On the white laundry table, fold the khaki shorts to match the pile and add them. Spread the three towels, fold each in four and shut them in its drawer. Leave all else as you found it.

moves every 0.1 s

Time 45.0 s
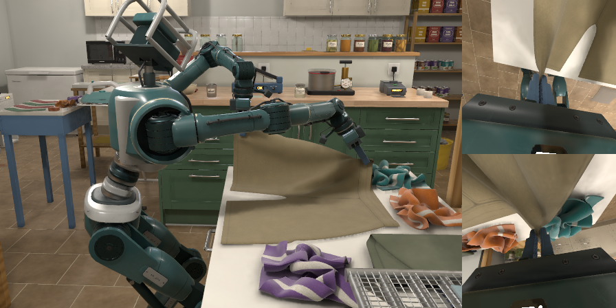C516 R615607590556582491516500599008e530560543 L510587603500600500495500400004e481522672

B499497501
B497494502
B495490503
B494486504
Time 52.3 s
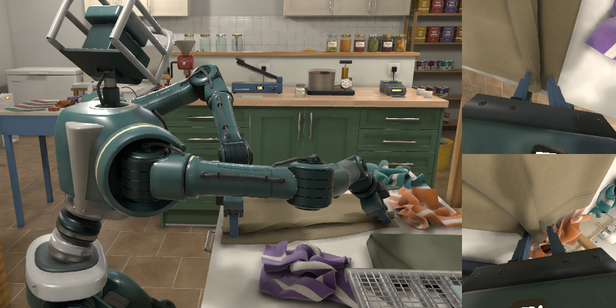C516 R607623517560572535505453588035e535570436 L501624496501598521495521402033e483536549

R499499488 L500499488
R499498486 L500499486500500500504
R498497484 L500498484e504510490
R498497484500500501504 L500498485e504512492
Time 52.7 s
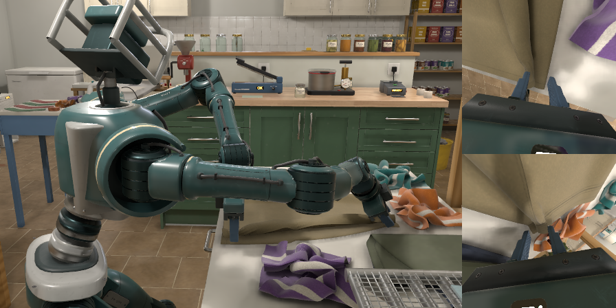C516 R607622511560572535505453588039e535569430 L501623489501598521495521402037e484538545

R498498487 L501497488e502507492
R497496490497500501500 L502496492500501500504
R497494491492499502500 L502495495
R495493492488499502504 L502493498500500500500
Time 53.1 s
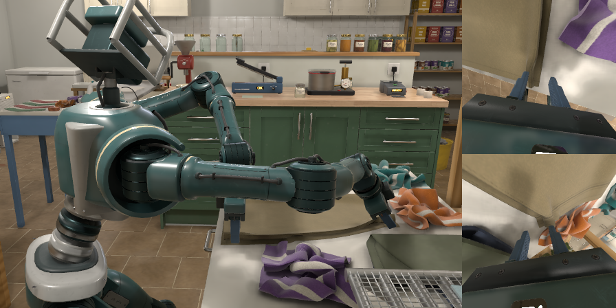C516 R605620506558576530505460592043e534567427 L502621486501598521494521402041e485540543

R494491493487500503500 L503491499
R493487494487500503500 L504489499500500500504
R491485494487499503500 L505487499
R490483494488499503504 L506485499
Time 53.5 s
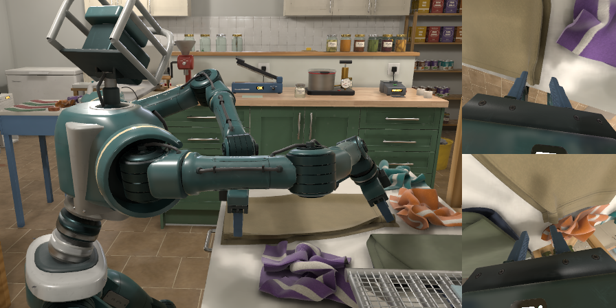C516 R602615504555582516506477597043e535561430 L504616486501598521494521402045e484538543

R490480495488500503500 L506483499
R489478496487500503500 L506482499500500500504
R488477497487500503500 L507481499
R490482498490500502500 L505485499
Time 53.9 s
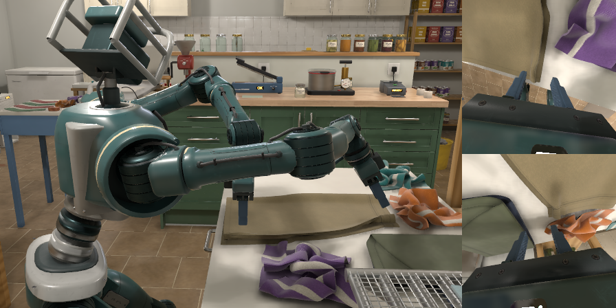C516 R597605502551586501506496600047e535554435 L506608485501598521494521402049e483536543

R495491499 L503493500
R500499499499500500503
hold
hold
R500500500
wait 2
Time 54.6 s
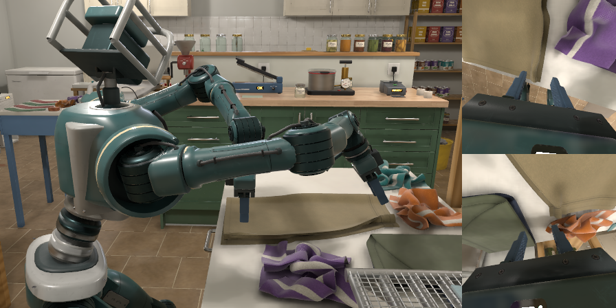C516 R596603502550586497506500600050e534553437 L507606485501598521494521402049e483536543

R488497507503504505500 L498497517501504502503e498495514
R475495515506509509504 L497493534501509505505e497493530
R471493519507511510500 L498491541501511506500e496494537
R471494518507511511504 L498491540501511506503e495496535
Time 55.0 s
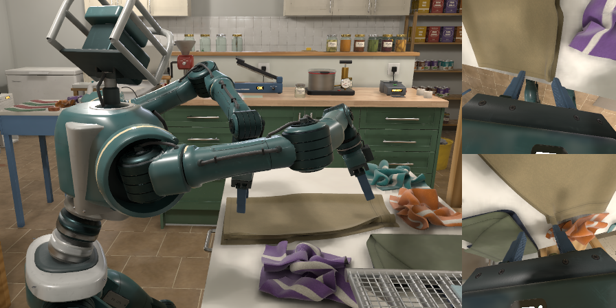C516 R587601507540591499517494598054e534552439 L506604497498598522482521404054e482533553

R472494516508511511500 L497491540501511506500
R471494517508510511500 L497491540502511506500
R471493518507510511500 L498491540502511506500
R471493518507511511505 L498492540501511506505
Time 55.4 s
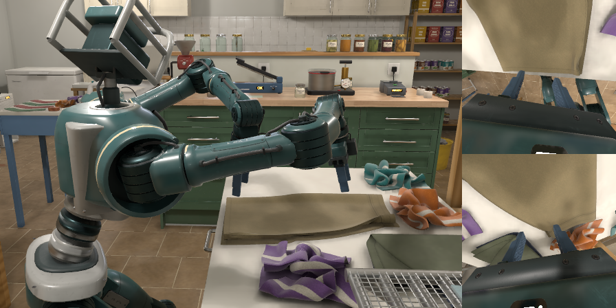C516 R576599513527596504532487594057e534551442 L505601513494597524467521408057e478533569

R472494518507511510500 L498492540501511506500e488498528
R472494517507510510500e500497506 L498491539502511506500
R472493517507510511500 L498490539502511506500
R471492518508510511505 L498491540502511506505
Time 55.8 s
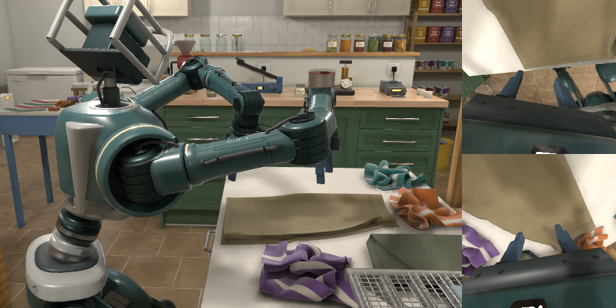C516 R562595522510599512551484585062e534550445 L504596533489595528447518417062e473532581

R471493518507510511500 L498492540502510506500
R472493518507511511500 L498491540502510506500
R472493518507511510500 L498491540501511506500e482497520
R472492518507510510505 L498491540501511506504e479489516
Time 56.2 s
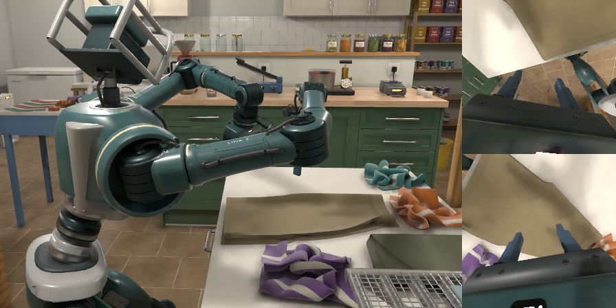C516 R549592530497597523567485573067e534552446 L504592551485594532433514427067e465533592

R472491518508510511500 L498491540502511506500e479487513
R473492518508510511500 L498491540502511506503e480488511
R473492518507510510500 L498491540501511506500e481492512
R472492519507510510505 L498491540501511505500e481494512
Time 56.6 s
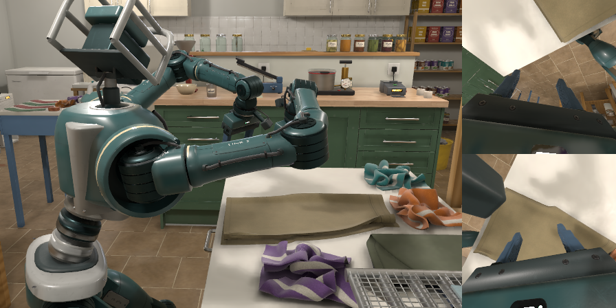C516 R537588538486593535579489560072e534553447 L503588569482592536421509440074e456528598

R472492519508511511500 L498491540502511505500e482497512
R473491519508511511500 L499491540502511506505e485501512
R473491519507510511500 L499491540501511506500e485503513
R475492517507509510500 L499492537501510505500e486503511
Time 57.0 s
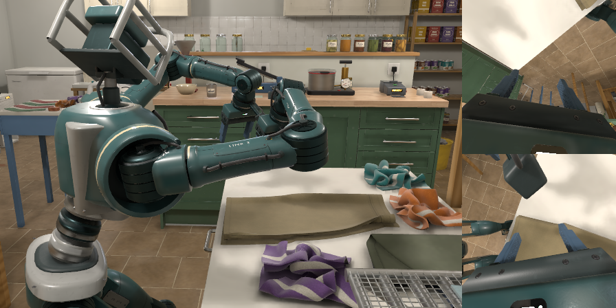C516 R526585546479586546588496547077e535554448 L502585584481590540412503452079e448528604

R484495510505506506500 L499495523501506503500
R495498503502502502503 L500498507501502501500
R500500500500500500500
hold
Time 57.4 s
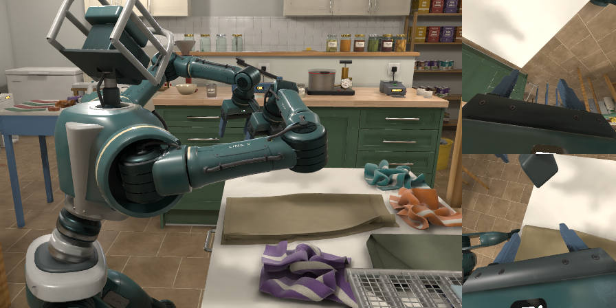C516 R520583550476582553591500540080e535555448 L502583593481588543409500459079e446528605

hold
hold
R501502500 L500502500
R501508500e500505499 L500508500e500508500
R500516500e500514499 L500516500e500516500
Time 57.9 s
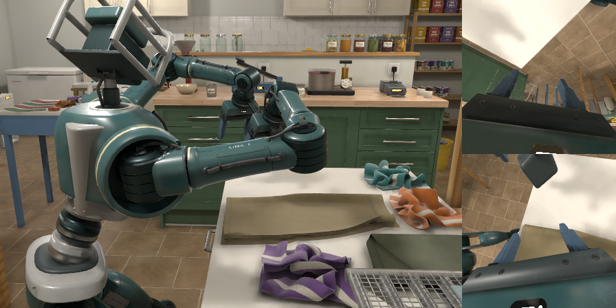C516 R521584550477582552591500541080e535556448 L502584592481588543409500459079e446530605

R500522500e500521500 L500523500e500521500
R500526500e500524500 L500526500e501523501
R500525500e500523499 L500524500e501523501
R500521500e500521500 L500521500e500521500
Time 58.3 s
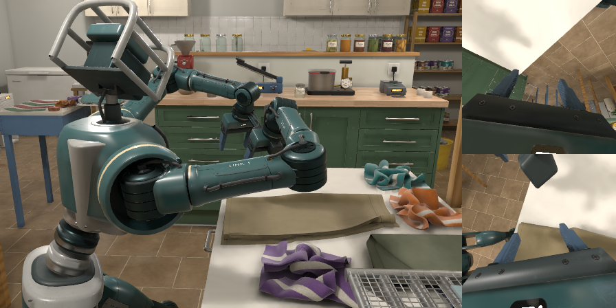C516 R521594550477582552591500541080e535566448 L502594592481588543409500459079e447540605

R500519500e500520500 L499520500e500520500
R500519500e500519500 L500519500e500519500
R500517500e500518500 L500517500e500518500
R500512500e499515500 L500512500e499516499
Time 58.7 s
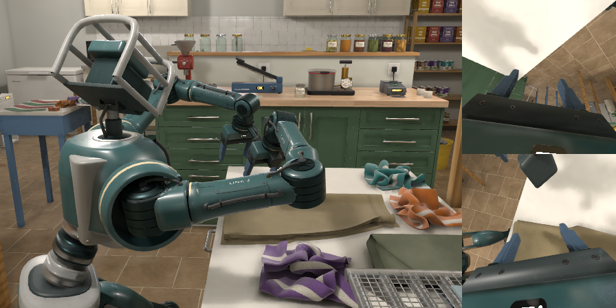C516 R521604550477582552591500541080e535574448 L501604592481588543409500459079e447548605

R500505500e499508501 L500505500e499509499
hold
hold
hold
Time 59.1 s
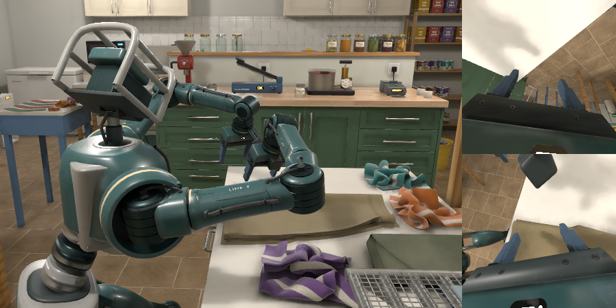C516 R521605550477582552591500541080e535576448 L501605592481588543409500459079e446550605

hold
B500500499
B501500491
B503500477
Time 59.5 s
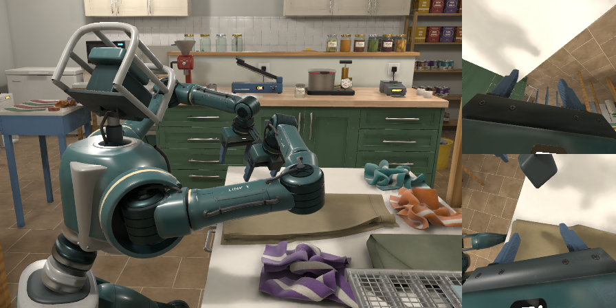C516 R521605549477582552592500540080e534576447 L503605592482588543408500460079e448550605

B505501462
B506501449
B507500440
B507500434
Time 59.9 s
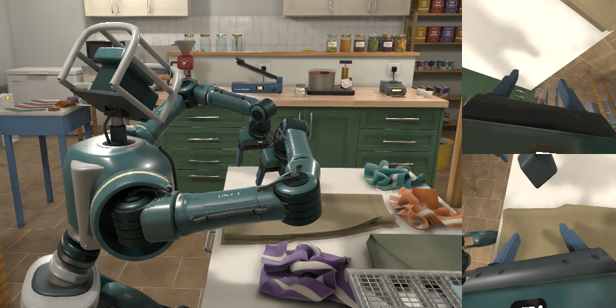C516 R530605537484582555596500528080e529576432 L516605583487588545404500472079e467550601

B508500431
B508500431
B507500436
B506500444
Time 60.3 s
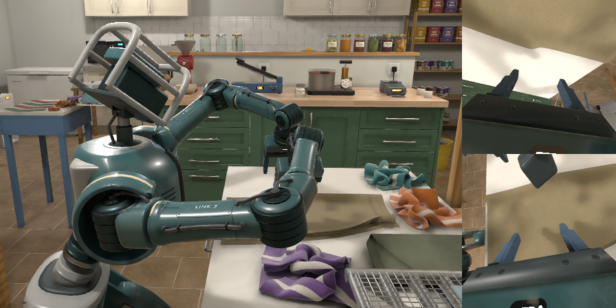C516 R541605512497582557600500505080e518576412 L539605559498588547400500495079e492550591

B505501454
B504501466
B502500481
hold
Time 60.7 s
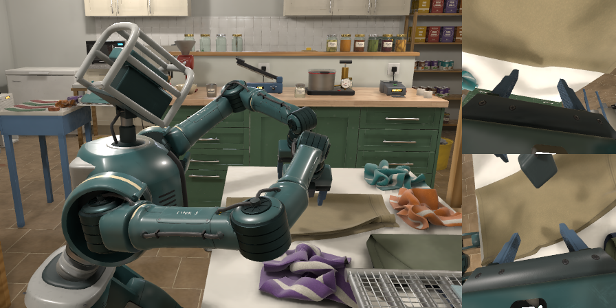C516 R545605500503582557600500494080e510576404 L547605547503588547400500506079e504550584

hold
hold
hold
hold
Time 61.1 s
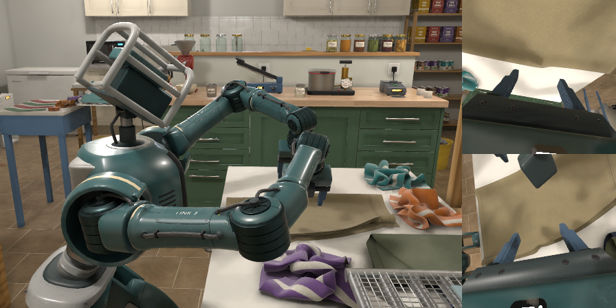C516 R545605501503582557600500494080e510576404 L547605547503588547400500506079e504550584

R500508501 L500508501
R500517502 L500517501
R500520501 L500521501
R499519501 L499519501
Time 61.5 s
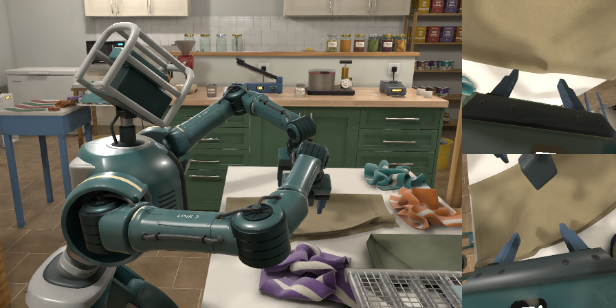C516 R545611501503582557600500494080e511579403 L547611548503588547400500505079e505553585

R499520502 L499519501
R500519502 L499519501
R500519502 L499520501
R499518501 L500518501e503505499
